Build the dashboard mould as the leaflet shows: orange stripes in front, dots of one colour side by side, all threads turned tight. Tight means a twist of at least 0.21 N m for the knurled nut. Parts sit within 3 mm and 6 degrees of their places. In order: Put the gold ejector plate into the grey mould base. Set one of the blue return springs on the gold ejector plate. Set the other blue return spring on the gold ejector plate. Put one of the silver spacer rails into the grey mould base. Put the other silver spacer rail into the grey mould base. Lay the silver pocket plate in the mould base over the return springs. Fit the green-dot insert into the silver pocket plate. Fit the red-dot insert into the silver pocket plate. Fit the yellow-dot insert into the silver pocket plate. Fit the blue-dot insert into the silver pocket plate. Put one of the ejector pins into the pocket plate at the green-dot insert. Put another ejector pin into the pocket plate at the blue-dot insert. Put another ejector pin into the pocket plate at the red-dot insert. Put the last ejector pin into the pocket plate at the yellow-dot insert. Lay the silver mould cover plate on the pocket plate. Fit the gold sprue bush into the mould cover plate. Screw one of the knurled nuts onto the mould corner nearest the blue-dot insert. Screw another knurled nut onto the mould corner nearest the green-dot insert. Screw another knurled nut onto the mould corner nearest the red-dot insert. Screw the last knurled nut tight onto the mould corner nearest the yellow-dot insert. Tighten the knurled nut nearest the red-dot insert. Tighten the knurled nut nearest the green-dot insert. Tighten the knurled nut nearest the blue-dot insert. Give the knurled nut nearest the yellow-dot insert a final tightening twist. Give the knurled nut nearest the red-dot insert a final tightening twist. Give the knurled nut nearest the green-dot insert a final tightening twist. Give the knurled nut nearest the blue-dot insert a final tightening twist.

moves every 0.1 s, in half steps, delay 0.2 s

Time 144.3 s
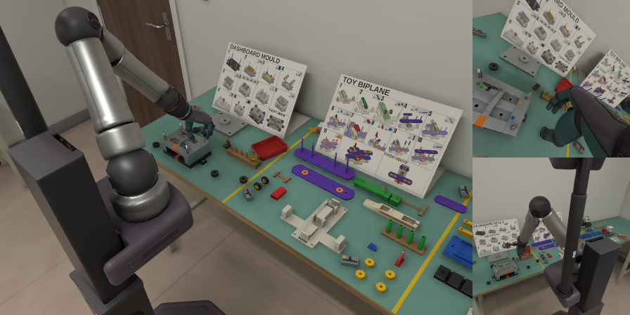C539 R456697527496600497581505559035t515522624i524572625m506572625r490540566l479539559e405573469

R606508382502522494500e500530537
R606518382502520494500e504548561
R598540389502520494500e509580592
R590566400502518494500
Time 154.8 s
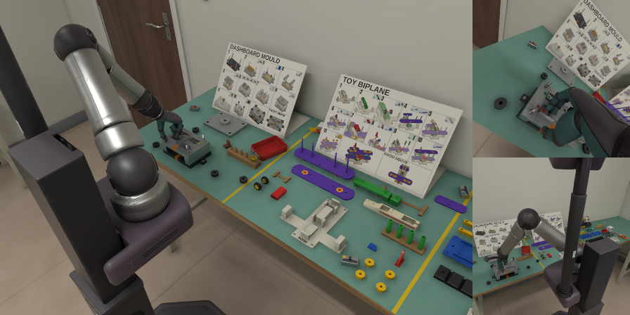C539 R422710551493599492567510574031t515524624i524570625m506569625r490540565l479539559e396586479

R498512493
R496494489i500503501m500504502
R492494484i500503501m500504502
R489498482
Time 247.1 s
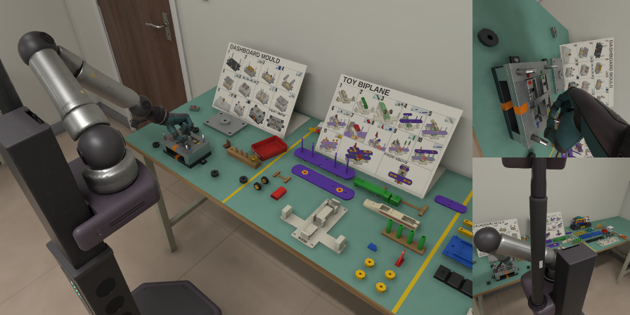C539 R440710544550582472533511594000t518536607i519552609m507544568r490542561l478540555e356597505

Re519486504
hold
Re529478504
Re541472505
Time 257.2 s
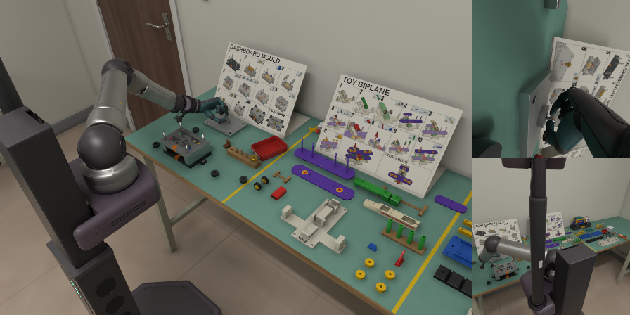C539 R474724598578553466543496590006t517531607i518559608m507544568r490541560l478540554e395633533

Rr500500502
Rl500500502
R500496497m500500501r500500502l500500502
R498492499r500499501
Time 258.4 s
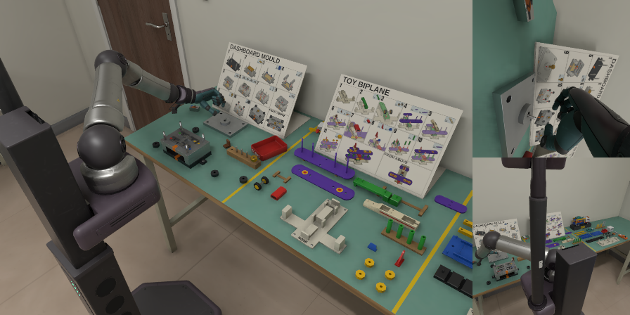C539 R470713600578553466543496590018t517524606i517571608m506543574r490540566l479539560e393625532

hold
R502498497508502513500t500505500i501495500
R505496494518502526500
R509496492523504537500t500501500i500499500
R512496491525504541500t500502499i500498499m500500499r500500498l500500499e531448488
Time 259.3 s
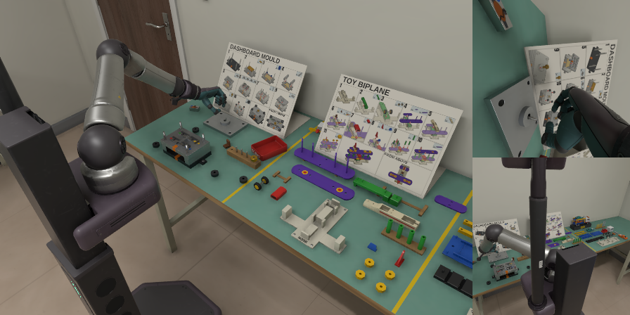C539 R471713599562573473546493589011t517529606i518566607m506543573r490540565l479539559e398615530

R512498491525502541500t500500501i500500501m500500501r500500501l500500501
R512500491526502542500t500501500
R512500491526504542500t501500500i500501500l500500501
R510500490525504541500t501500500
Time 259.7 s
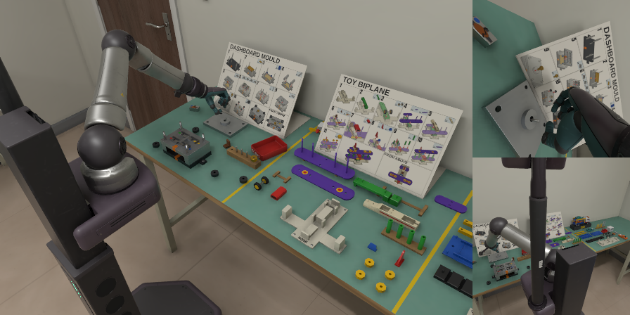C539 R472714599543589484549492587010t517529606i518564608m506543573r490540566l479539559e405607527

R510500490525504541500t500499500
R512502491525504541500
R512502491525504541500
R512504491525504541500
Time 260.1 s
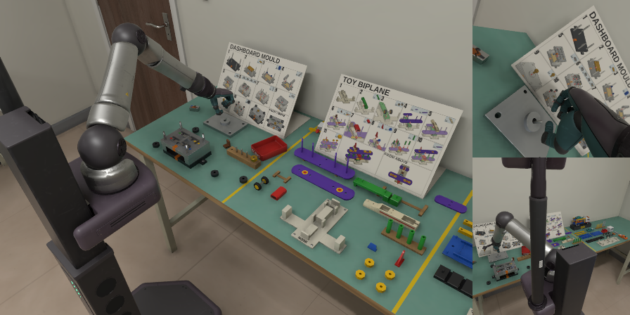C539 R473715598521598497553492584011t518529606i518566608m506543575r490540567l479539560e416602524

R510504490525502541500
R510502490524502538500t500501500e616502451
R508498493519502529500e589504461
Re552504476
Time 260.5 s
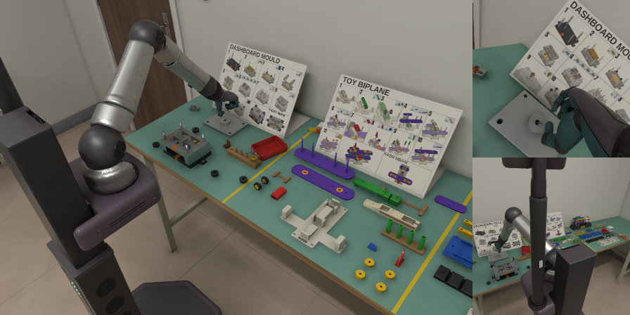C539 R474716598497599510557493582012t518528606i518566608m506543575r490540567l479539560e432600519

R500498497
hold
hold
hold
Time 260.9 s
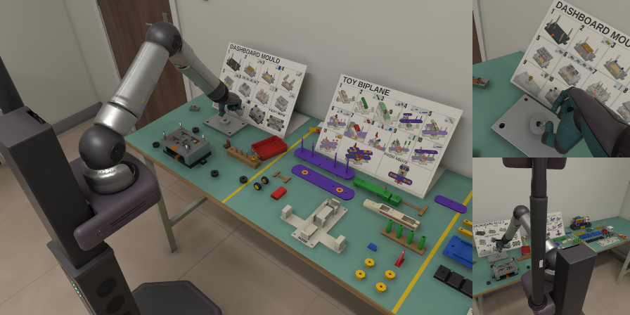C539 R475716597485597518558494581011t518529606i518566608m506543575r490540567l479539560e442600514

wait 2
R498514496503500500500
R497528498507500498500
R493542500
R492542504t500504500i501495500e464542538
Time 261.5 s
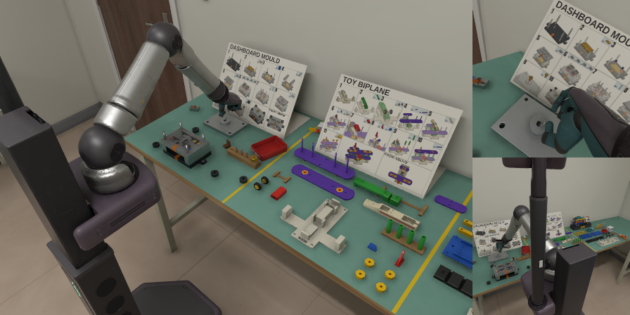C539 R475716597485597519558493581011t518529606i518566608m506543575r490540567l479539560e442601514

R495536504e482536524
R496526502t500504500i500495500e490528517
R497516500i500495500e494518511
Ri500495500e498510506
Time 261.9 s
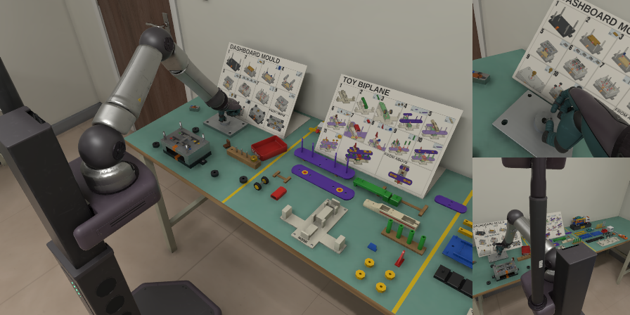C539 R474724598486597521558491581006t518532607i518562608m506543575r490540567l479539560e435607521

Rt500502500i501495500
Rt500503500i501495500
Rt500503500i501495500
Rt500503500
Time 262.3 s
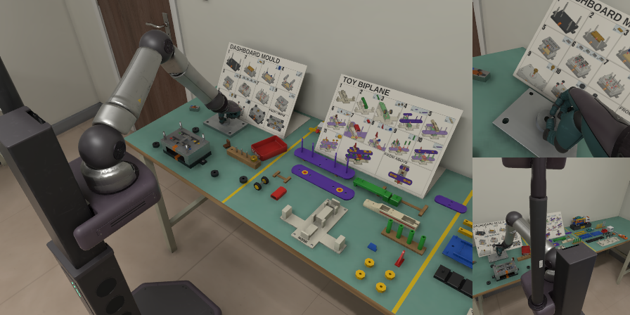C539 R473726598486597521558491581001t518534607i519557608m506543575r490540567l479539560e434609522

Rt500500499i500498499m500500499r500500499l500500499
Rt500501498i500497497m500500497r500500497l500500498
Rl501500497
Rt501504498i501496498m500500497r500500497
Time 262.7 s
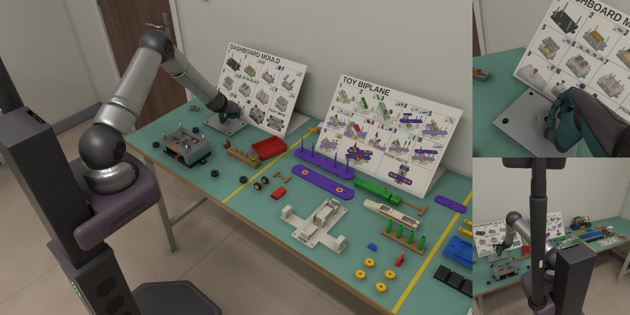C539 R473726598486597521558491581000t518536607i519553609m506544574r490540566l479539560e434609522

Rm500500497r500500497l501501497
Ri500497499m500500497r500500497
Rt500503499i500498499m500500497r500501498
hold
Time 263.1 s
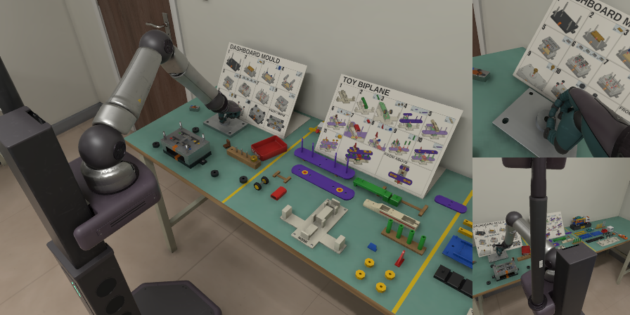C539 R473726598486597521558491581000t518536606i520552608m506544570r490540563l479539556e434609522

R504480495
R510448490
R516408485e534430448
R517374480500502500500e552406419
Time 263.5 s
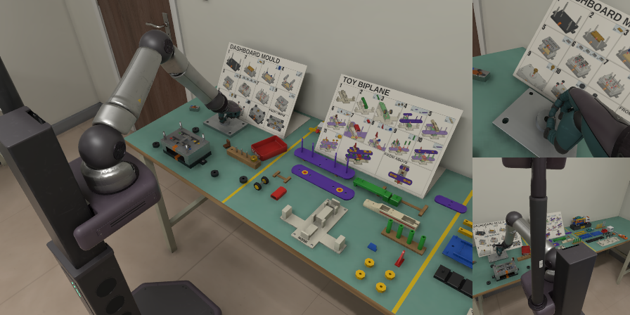C539 R473726598486597521558491581000t518536606i519552608m506544568r490541561l479540555e434608522

R508356479498504496500e552396402
R491348481493508490500e532398402
R458374486488508486500e476412435
R419416492485510484500e410432483
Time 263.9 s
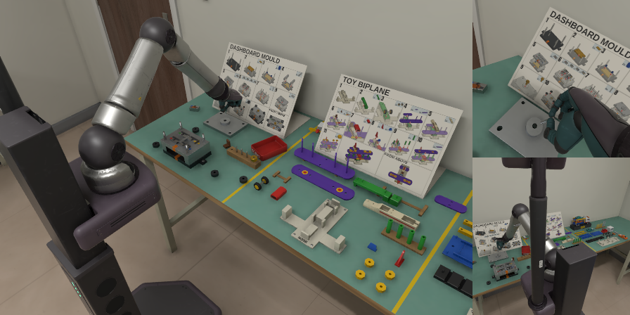C539 R476708596487597521559491580000t517536606i519552608m506544568r490541561l479540555e440594511

R387460478483512483500t500504499i500497499r500501499l500500499e360448511
R371484452483514480500i501497498m500500499e334454512
R376490418483516480500t501504498i501496498r500501498l500501499e340456491
R386492391481518479500m500501499l500501499e365456470
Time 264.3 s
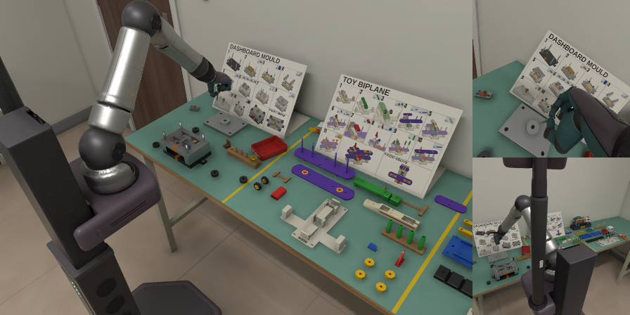C539 R466692594496599514563492577000t517536606i519553608m506544568r490541561l479540555e429581505

R401500375481518479500m500501499
R407508367480516480500
R424526381482514484500
R445550412485510487500
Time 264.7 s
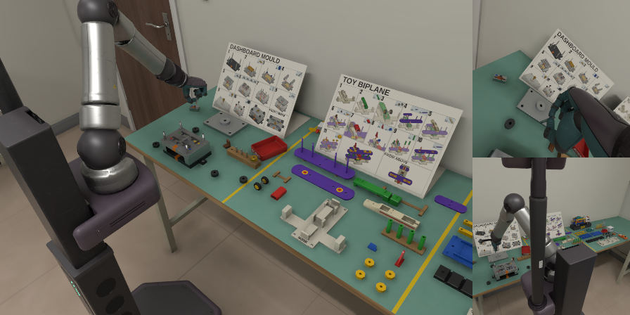C539 R446690578509600503569491572000t518536606i520552608m506544566r490542559l479541553e404574501

R469556447489506492500
R486542475494504495500
Rt500503499i500497499
Rm500499501r500500501l500499501
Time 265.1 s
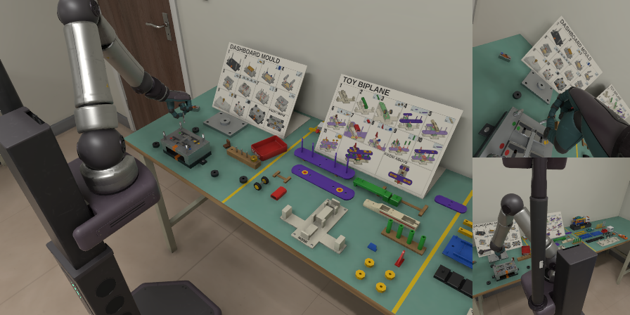C539 R436697562517598494573491568000t518536606i520552608m506545566r490542559l479541553e395573500

Ri500497498
Rm500499502
R500498497
hold
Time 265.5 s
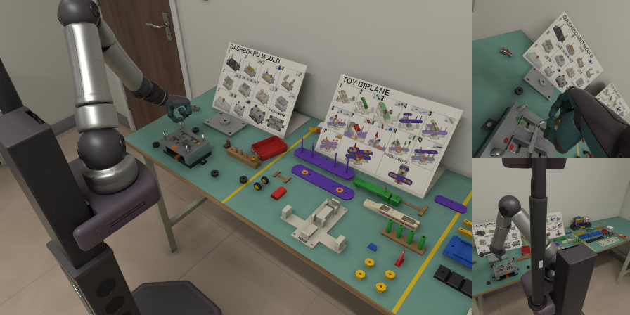C539 R435699561518598493573491567000t518536607i519552609m506544567r490542560l478540554e394574501

hold
R494504498500500487500
R488510499499500474500
R483516503497500463500e435542531
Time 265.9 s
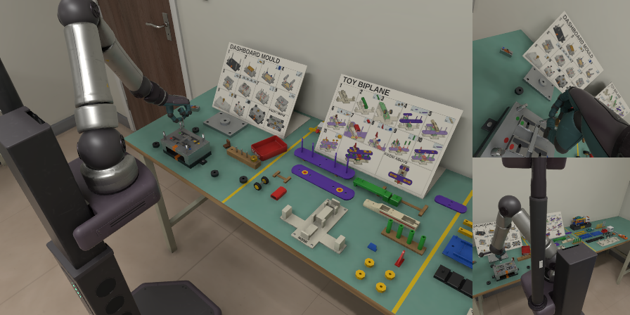C539 R435699561518598493573492567000t518536607i519552608m506543568r490542560l478540554e394574501

R482516504498498459500
R483516503498498459500
R483516500498498459500
R483516500500500460500
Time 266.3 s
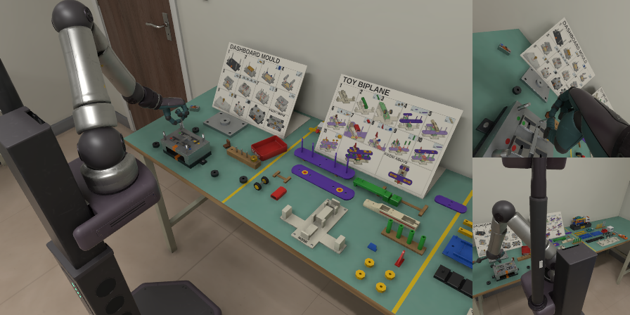C539 R434701562534594492571480568000t518536607i519552608m506543568r490542560l478540554e386580505

R482518501499500462500
R486522502500500473500
R490522500
R497516498
